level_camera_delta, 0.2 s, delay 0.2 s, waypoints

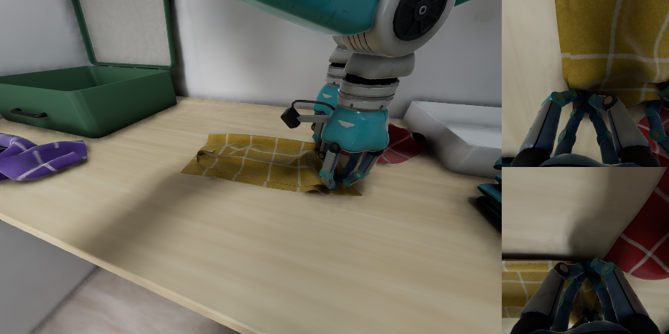R 163 195 346, 0 100 0, 54 0 -84, 7, tips 0 -5 122, 8 0 123, 0 16 123, -5 0 121. L 148 196 232, 6 100 1, -55 3 84, 0, tips 0 9 124, 12 0 121, 0 -4 124, -7 0 124. Base. Head 2 36. Camera 1010, 0 59 81, 100 0 0

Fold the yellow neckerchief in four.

R492482502500500500493t500525478i464500466m500461468r532500470 L493482501500500498500t500470476i466500472m500536461r539500462 B499500500 E500498
